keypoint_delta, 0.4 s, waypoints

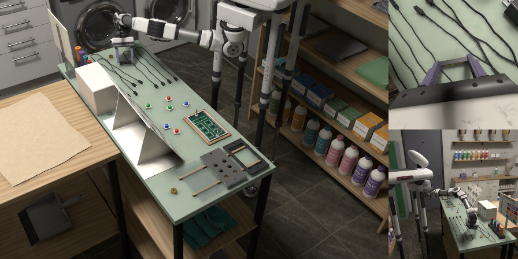R -353 1254 1918, 9 82 -56, -99 1 -14, 63. Base. Camera 1287, 1 68 74, 100 -2 0

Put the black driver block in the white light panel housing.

R507475459475537570493537589 B500500500
